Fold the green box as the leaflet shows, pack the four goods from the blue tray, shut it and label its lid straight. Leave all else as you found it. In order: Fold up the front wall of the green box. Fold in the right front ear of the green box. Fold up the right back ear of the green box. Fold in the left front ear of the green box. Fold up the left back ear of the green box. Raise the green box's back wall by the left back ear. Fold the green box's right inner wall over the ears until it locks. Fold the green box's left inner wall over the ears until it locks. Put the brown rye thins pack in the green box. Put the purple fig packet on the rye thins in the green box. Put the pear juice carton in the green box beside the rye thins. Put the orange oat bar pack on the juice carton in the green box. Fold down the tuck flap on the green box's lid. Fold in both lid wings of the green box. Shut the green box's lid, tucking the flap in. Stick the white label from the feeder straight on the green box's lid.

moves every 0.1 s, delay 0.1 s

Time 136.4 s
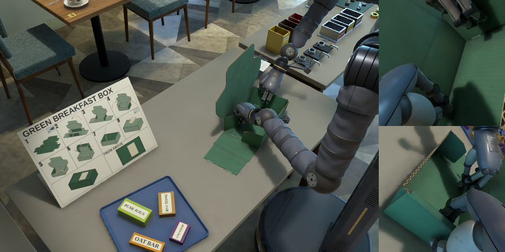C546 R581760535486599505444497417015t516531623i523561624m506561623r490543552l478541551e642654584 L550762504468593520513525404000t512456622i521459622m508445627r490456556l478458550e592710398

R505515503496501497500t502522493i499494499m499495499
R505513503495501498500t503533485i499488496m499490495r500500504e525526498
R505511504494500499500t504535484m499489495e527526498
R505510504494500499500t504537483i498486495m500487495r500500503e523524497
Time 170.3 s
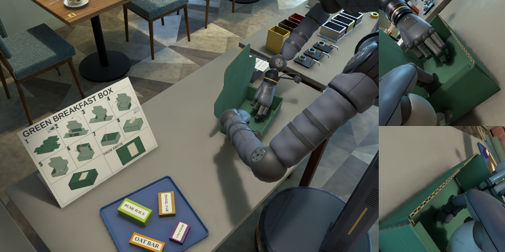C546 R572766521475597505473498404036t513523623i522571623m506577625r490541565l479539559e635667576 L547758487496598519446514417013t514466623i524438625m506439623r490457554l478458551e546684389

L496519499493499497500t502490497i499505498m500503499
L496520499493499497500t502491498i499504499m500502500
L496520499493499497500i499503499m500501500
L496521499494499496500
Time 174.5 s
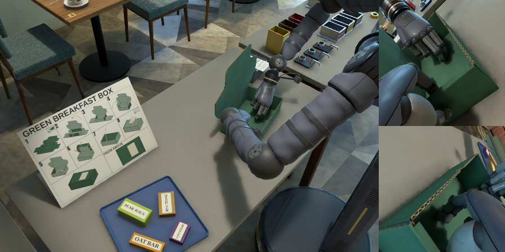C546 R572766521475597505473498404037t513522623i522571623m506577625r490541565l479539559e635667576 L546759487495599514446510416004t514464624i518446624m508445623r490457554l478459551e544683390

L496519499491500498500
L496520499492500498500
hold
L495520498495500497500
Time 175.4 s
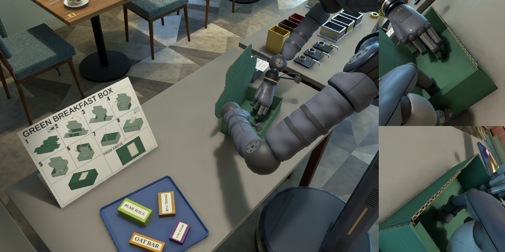C546 R572766521475597505473498404037t513522623i522571623m506577625r490541565l479539559e635667576 L546759487494600506447502415004t514464624i519447624m508446623r490457554l478459551e543682394

L497504499t500502500i498498500m500498500r500500499
L497500500t500503500i499497500m501497500
R501516506 L497495500499500498500t500503499i499496500m501496500
R501507506 L496482500501500496500t500512500i500485501m501488501r500501502l501501504
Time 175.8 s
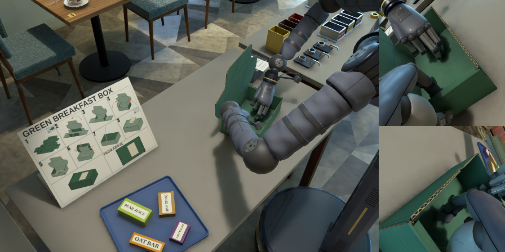C546 R572766522476597505473498404037t513523623i522572623m506577625r490541565l479539559e635666576 L546758487496600504447501415009t514467624i519444624m507443623r490456554l478459551e542682394

R501496505 L495470500501499495500t500518501i501481502m501481502r500504506l501501503
R501481503 L494464497501498495500t501520501i501475501m500479502r500502506l501502506
R499466500t500498501i500502501r500499501l500500501 L493465492502495495500t501501500i503496500m499497501r500501507l500501503
R500459499i500501500 L489477484502490496500t501503500i502495500m499496501r500500505l500500503e498482478
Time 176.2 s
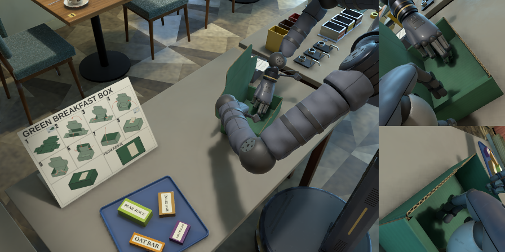C546 R572763523477597506473499404044t515518624i524576625m506577625r490541565l479539559e633661578 L545747487502600505448505415045t514484625i520425626m508424625r490460559l478460554e540677390

R501460498500500500500r500500501 L484491479500485498500t500509500i502490500m499490500r500501503l500500502
R501463502497503501500 L481500477499482499500t500515500i502485500m499485500r500500502
R502467506494506502500t500496500i500504500m500504500 L480503478499481499500t500511500r500500502l501500502
R504476508492509503500t500488500i500512500m500513500 L481504479500481499500r500500502
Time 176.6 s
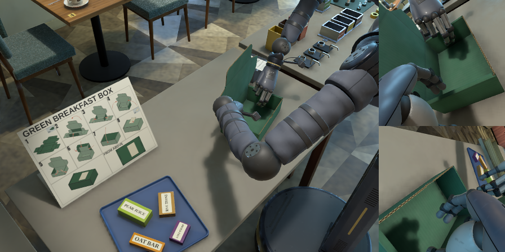C546 R572745523476597505471498404046t515516625i524577625m506577625r490540566l479539560e631644582 L538741478504600507467508406065t515493625i522413626m506413626r490460564l478461558e541670380

R505484509491510504500t500480499i500519500m500520500 L481504479500482500500
R506489508491510505500t501476498i500520500m500524500 L481504477499482500500
R505491509491510505500i500514500m500517500 L480504477499482500500
R504492509491510504500 L480504478499481500500
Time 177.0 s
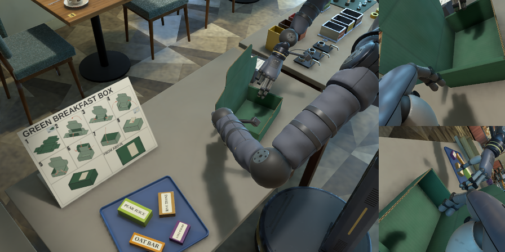C546 R574736526470595497458484410084t515497624i524597626m507597625r490540566l479539560e646646587 L530742469503600507494507400074t515498625i524409625m506409625r490460566l479460559e544666371

R505492510491511504500i500504499 L481504478499481499500
R506491510492511504500 L481503479499482499500
R507491510492511504500 L481504478499482500500
R506491510492511504500 L481504478499482500500
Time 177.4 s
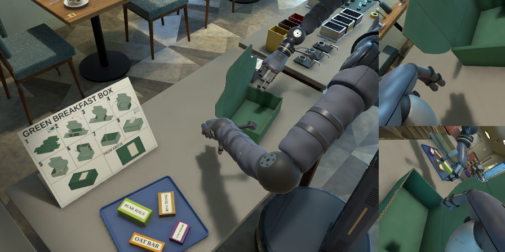C546 R576732530464593490446471421096t515488623i524605625m507606625r490540566l479539560e663653588 L521743460502600507522506403074t515498625i524409625m506409625r490460566l479460559e546662365

R506492510492511503500 L481504478499482500500
R507491510492512502500 L480503478499481500500
R508491511492512502500 L480503477499481500500
R508491511492512502500 L480503478499481500500
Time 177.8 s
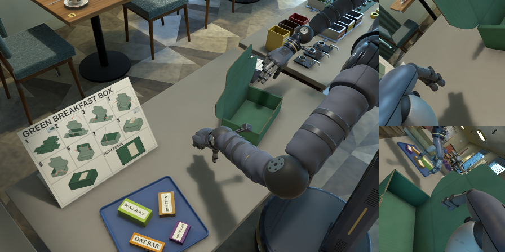C546 R578728534458590486435459435096t515488623i524605624m507606625r490540566l479539560e677658586 L513745450501600506547505412074t515498625i524409625m506409625r490460566l479460559e550660361

R508492511492512502500 L481504478499481500500
R509491512493512501500 L481504478499482499500
R509491512494513501500 L480504478499482499500
R509491512494513501500 L480503478499481500500
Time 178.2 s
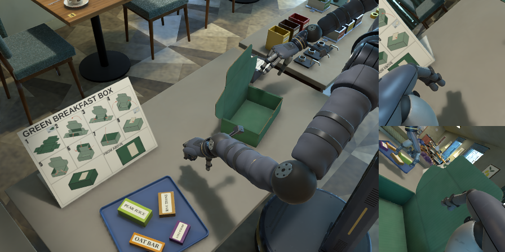C546 R582724539453587484426451453096t515488623i524605624m507606625r490540566l479539560e689661583 L504746440500600505569503428074t515498625i524409625m506409625r490460566l479460559e553660358

R511492512495513500500 L481503478499481500500
R512492512496513499500 L481503478499482500500
R511492512496514499500 L481503479499482500500
R511492513496514499500 L480504478499482500500
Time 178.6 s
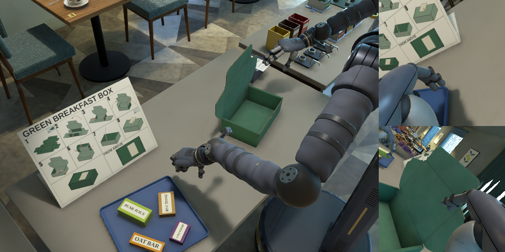C546 R586720545450586487419449472096t515488623i524605624m507606625r490540566l479539560e699660579 L496747431500600503587502450074t515498625i524409625m506409625r490460566l479460559e555662357

R512492513497514499500 L480503478499482500500
R513492513499514499500 L481503478499481500500
R514493513500514499500 L481503478499481500500
R514493513501514498500 L481503478499482499500
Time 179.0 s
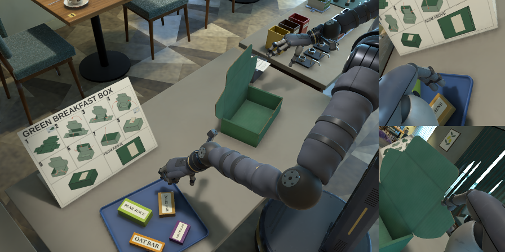C546 R592716551449586494414449492096t515488623i524605624m507606625r490540566l479539560e707657576 L487749421499600502597501476074t515498625i524409625m506409625r490460566l479460559e557665357

R514494513501514497500 L480503479499482500500
R513495513501513498500 L481503480499483500500
R511496511501511498500 L485503483499486500500
R506497506501506499500 L491501490499491500500
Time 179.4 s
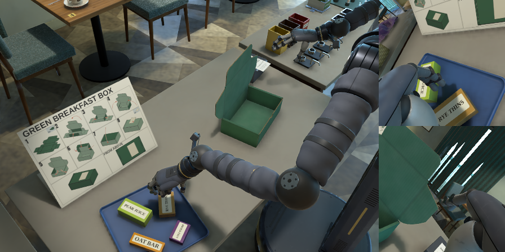C546 R598714557452588505413452510096t515488623i524605624m507606625r490540566l479539560e711650576 L479750412500600501600500502074t515498625i524409625m506409625r490460566l479460559e557670360

hold
R501500500 L500500500500500500500
hold
hold
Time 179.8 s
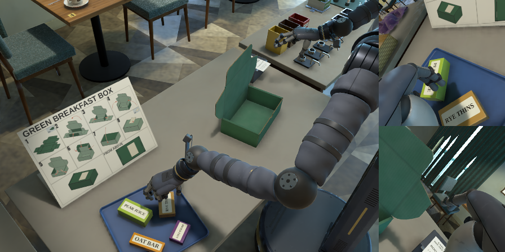C546 R599713558453588508413452514096t516488623i524605624m507606625r490540566l479539560e711648577 L476751409500600501599500510074t515498625i524409625m506409625r490460566l479460559e557671361

hold
hold
L500499499
L501498498
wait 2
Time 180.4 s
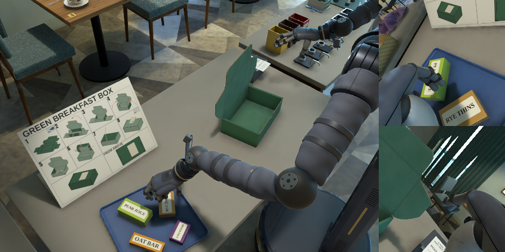C546 R599713558453588508413452514096t516488623i524605624m507606625r490540566l479539560e711648577 L476750409500600501600500510074t515498625i524409625m506409625r490460566l479460559e557670361

hold
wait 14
L501514499t500501500e500506505
L501529499500499500500t500496500i500503500m500502500e502515511
L500534499t500498500m500503500
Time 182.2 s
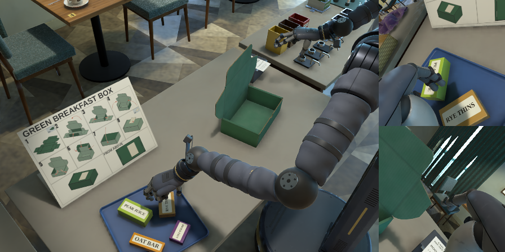C546 R599713558453588509413452514096t516488623i524605624m507606625r490540566l479539560e711648577 L477752409500600501600500510074t515498625i524409625m506409625r490460566l479460559e557671361

L499529500t500496500i500505500m500505500
L500519500t500496500i500505500m500505500
L501509500i500505500m500505500
Lt500496500i500505500m500505500
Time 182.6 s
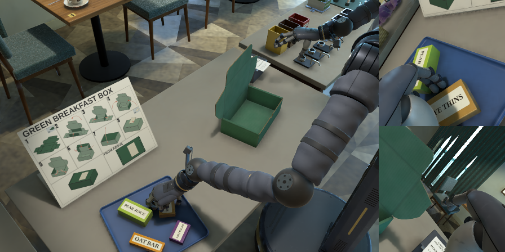C546 R599713558453588508413452514096t516488623i524605624m507606625r490540566l479539560e711648576 L477765408500600501599500511065t515494625i524414625m506414625r490460566l479460559e558678367

Lt500496500i500505500m500505500
Li500505500m500505500
Lt500496500i500505500m500505500
Lt500496500i500505500m500505500
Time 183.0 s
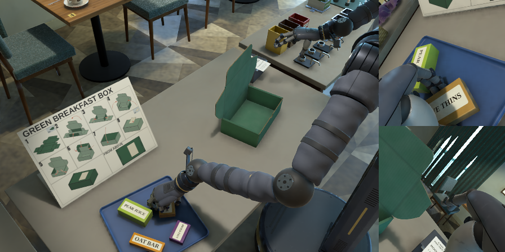C546 R599713558453588508413452514096t516488623i524605624m507606625r490540566l479539560e711648576 L477765408500600501599500511056t515490625i524420625m506419626r490460566l479460559e558679367

Lt500501500i501500500m500505500
Lt500497500i500501500m500501500
Lt500492500i500503500m500502499r500500499l500500499
Lt500486498i499505499m500504498r500500497l500500497
Li499505499
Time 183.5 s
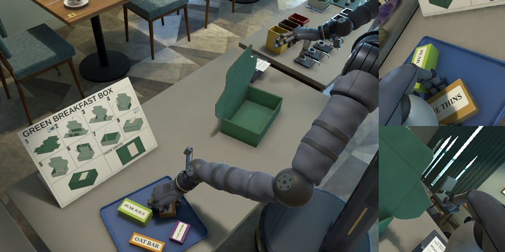C546 R599713558453588508413452514096t516488623i524605624m507606625r490540566l479539560e711648576 L477765408500600501599500511052t515489625i524423626m506423626r490460566l479460559e558679367

Li499507499m500507498r500500497
Lr500500497l501499498
Lm500507499l501499498
Lt501488499r500500497l501499498
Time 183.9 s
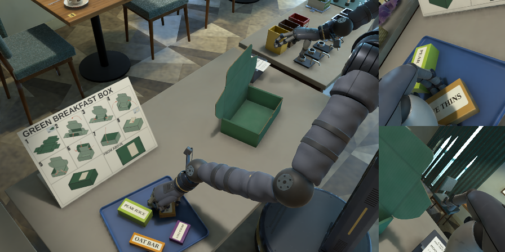C546 R599713558453588508413452514096t516488623i524605624m507606625r490540566l479539560e711648576 L477765408500600501599500511050t515488624i523423625m506423625r490460561l479460555e558679367

Lr500500497l500500498
hold
L500500500t501487499r500499498l500500498
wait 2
Lr499499499l500499499
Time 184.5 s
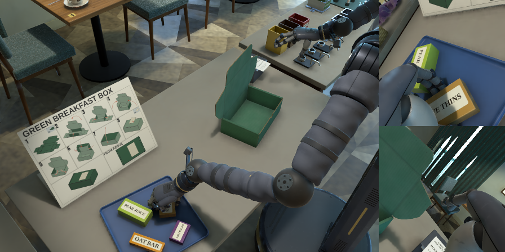C546 R599713558453588508413452514096t516488623i524605624m507606625r490540566l479539560e711648576 L477765408500600501599500511050t515488624i523423625m506423625r490459557l479459552e558679367

hold
hold
Lr500499499
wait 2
L500485500
L501469500
L504458503500501500500
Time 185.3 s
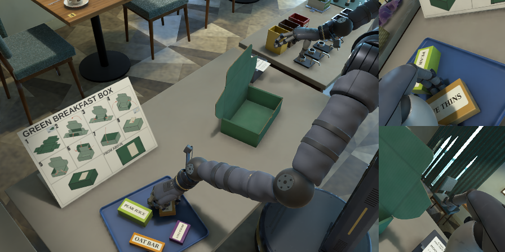C546 R599713558453588508413452514096t516488623i524605624m507606625r490540566l479539560e711648576 L477761408500600501599500511050t515488624i523423625m506423625r490458556l478458551e558678366

L510458508500502500500
L521469517500504500500
L531483527500506500500e501489491
L537492532500507499500
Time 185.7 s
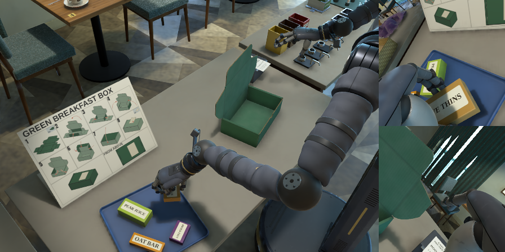C546 R599713558453588508413452514096t516488623i524605624m507606625r490540566l479539560e711648576 L483746414500600501600500506050t515488624i523423625m506423625r490458556l478458551e558668359

L538496532500507499500
L538496532500507500500
L538496532500507500500
L538497532500507499500
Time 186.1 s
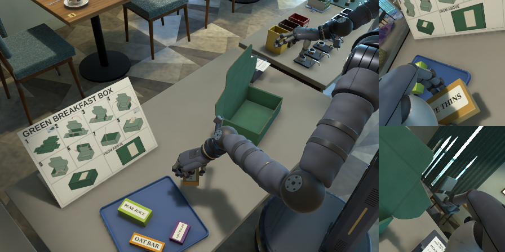C546 R599713558453588508413452514096t516488623i524605624m507606625r490540566l479539560e711648577 L500744428499600500600501496050t515488624i523423625m506423625r490458556l478458551e559668357

L538497533500507499500
L537496534500508500500
L537496534501508500500e504517512
L536497535501507500500e504520515
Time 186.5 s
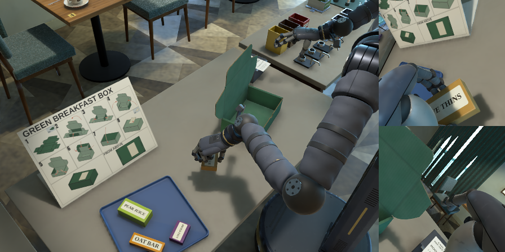C546 R599713558453588509413452514096t516488623i524605624m507606625r490540566l479539560e711648577 L516742442500600500599500485050t515488624i523423625m506423625r490458556l478458551e562676360

L534497536500507500500
L532498538500507499500
L531498539500507499500
L530499540500507500500
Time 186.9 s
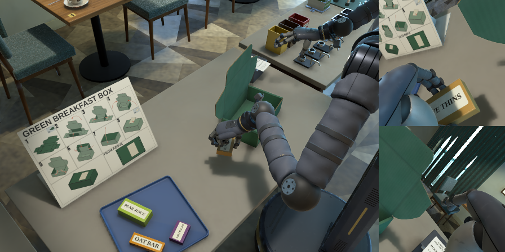C546 R599713558453588508413452514096t516488623i524605624m507606625r490540566l479539560e711648577 L529741455500600501597500476050t515488624i523423625m506423625r490458556l478458551e564686369

L528499542500508500500e503524533
L526499543500508500500e502522536
L525499543500507500500e503520538
L525500543500507499500
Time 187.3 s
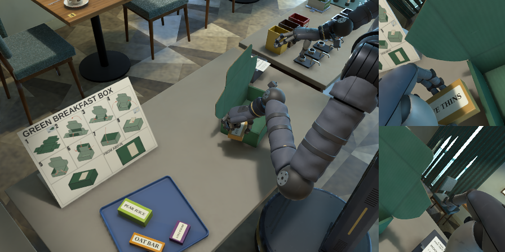C546 R599713558453588509413452514096t516488623i524605624m507606625r490540566l479539560e711648577 L543740476500600500593500464050t515488624i523423625m506423625r490458556l478458551e566697383

L525500543501507499500
L524500543501507500500
L524499543500507500500
L525499543500507500500e505509542
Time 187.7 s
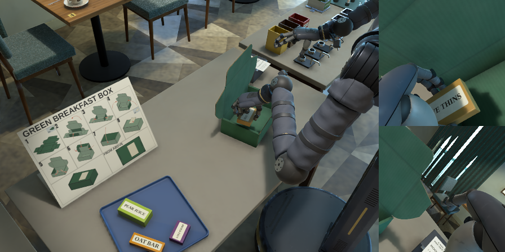C546 R599713558453588509413452514096t516488623i524605624m507606625r490540566l479539560e711648576 L552741492500600501590500456050t515488624i523423625m506423625r490458556l478458551e569704400

L525500543500506500500e506506541
L525501543500504500500e510505542
L525502542501502500500e513504542
L523503537501501500500
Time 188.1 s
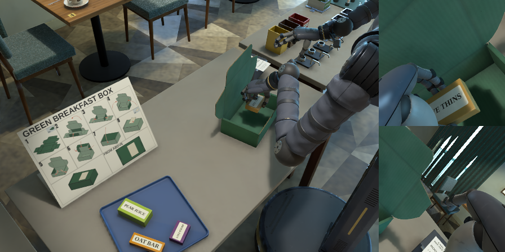C546 R599713558453588509413452514096t516488623i524605624m507606625r490540566l479539560e711648576 L564741513500600500585500448050t515488624i523423625m506423625r490458556l478458551e573707419

L519503530
L511501517
L503500505
hold
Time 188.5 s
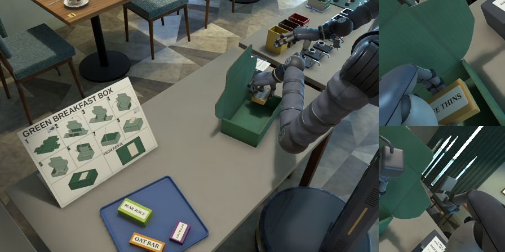C546 R599713559453588508413452514096t516488623i524605624m507606625r490540566l479539560e711648577 L571742524500600501585500447050t515488624i523423625m506423625r490458556l478458551e578708431

L499500499
hold
hold
hold
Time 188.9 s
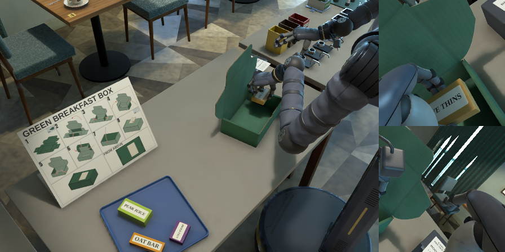C546 R599713558453588509413452514096t516488623i524605624m507606625r490540566l479539560e711648577 L571742524500600501585500447050t515488624i523423625m506423625r490458556l478458551e578708431

hold
hold
hold
hold
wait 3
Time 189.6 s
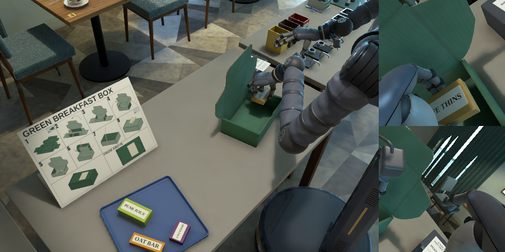C546 R599713558453588508413452514096t516488623i524605624m507606625r490540566l479539560e711648577 L571742524500600501585500447050t515488624i523423625m506423625r490458556l478458551e578708431

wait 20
Lt500488499i501506499r500499500
L500507499
L501520499
L501531498
L501536499e503501496
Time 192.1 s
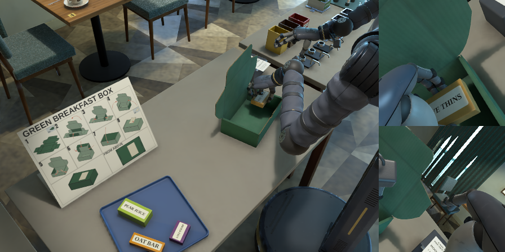C546 R599713558453588508413452514096t516488623i524605624m507606625r490540566l479539560e711648577 L571746524501600501585500447050t515488624i525424625m506423625r490457556l478458551e579708430

L500535500500501500500
L500532500
L500526500500500500500t500493500i499503500m500504499
L500517500t500499500i500501500m500501500
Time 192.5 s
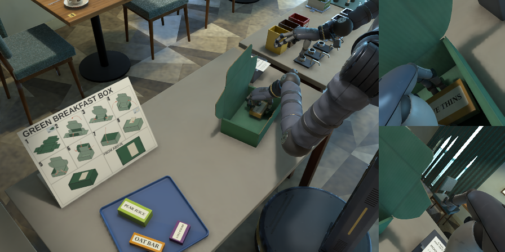C546 R599713558453588508413452514096t516488623i524605624m507606625r490540566l479539560e711648576 L571762523501600500585500447050t515488624i525424625m506423625r490457556l478458551e580709429

L501509500t500501500i500499500m500499500
Lt500502500i500497500m500497500
L500501499t500503500i500496500m500496500
Lt500506500i500491500m500491500r500501502l500501501
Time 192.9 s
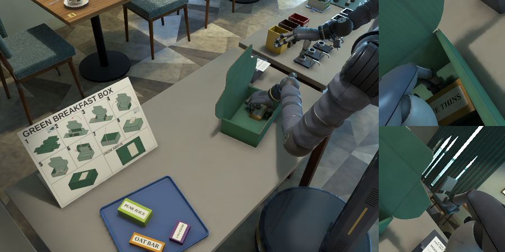C546 R599713558453588508413452514096t516488623i524605624m507606625r490540566l479539560e711648576 L571766523500600500585500447054t515490624i525422625m506421625r490457556l478458551e581709429

Li500491500m500491500
Lt500502500i499493500m500492500r500502506l500502505
Lm500495500r500501504l500501504
Lm500499500
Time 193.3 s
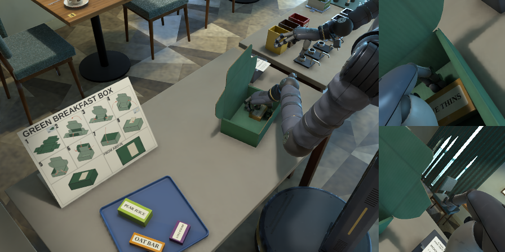C546 R599713558453588508413452514096t516488623i524605624m507606625r490540566l479539560e711648576 L571766523500600500585500447069t514495624i524412625m506412625r490459560l478460554e581709429

Lr500500502l501500502
hold
Lr500500502l500500502
Lr500500502l500500502
hold
L500498500r500500502
L500487500l500500501
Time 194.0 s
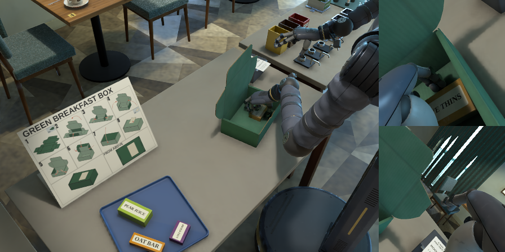C546 R599713558453588508413452514096t516488623i524605624m507606625r490540566l479539560e711648576 L571766523500600500585500447069t514495624i524412625m506411625r490459564l478460559e581709429

L500471500r500501501
L500458500e492498501
L500452499t501497500i500503500m500502500e490497503
L494457490t501496500i500502500e489497495
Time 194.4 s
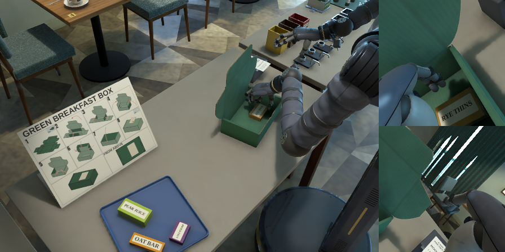C546 R599713558453588508413452514096t516488623i524605624m507606625r490540566l479539560e711648576 L571752523500600501585500447069t514495624i524412625m506411625r490460566l478460560e580709429

L486468477500499500500t500498500e487498483
L480483465i500501500m500502500e485498469
L476496458500499500500e486497459
L473502455500498500500m500501500e487494454
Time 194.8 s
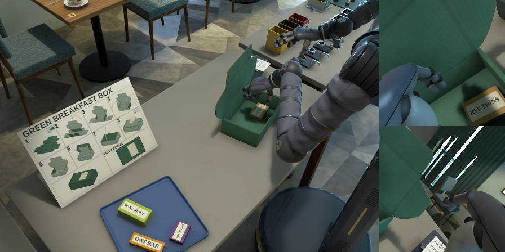C546 R599713559453588508413452514096t516488623i524605624m507606625r490540566l479539560e711648577 L565740512500600501585500448063t515492624i524414625m506414625r490460566l478460560e574708422

L473504454e487491453
L474504455499499500500e488488453
L474504455499499500500e489485453
L474503455500498500500e490481453
